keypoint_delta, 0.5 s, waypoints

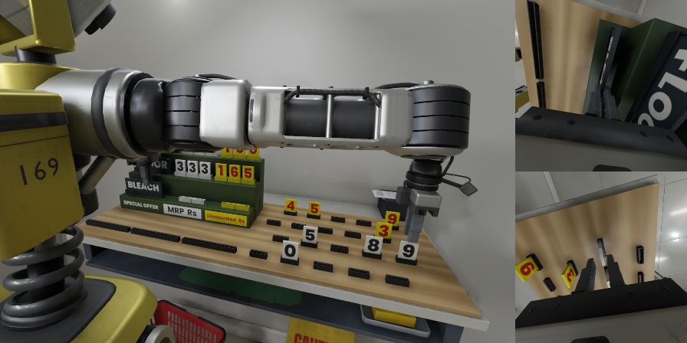R 381 305 540, 0 100 0, -27 0 -96, 22. L -377 282 822, 1 100 3, 28 -4 96, 5. Base. Camera 399, 1 28 96, 100 -2 0

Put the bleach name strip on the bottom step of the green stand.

R501528498 L500500500499500495501499504 B500500500
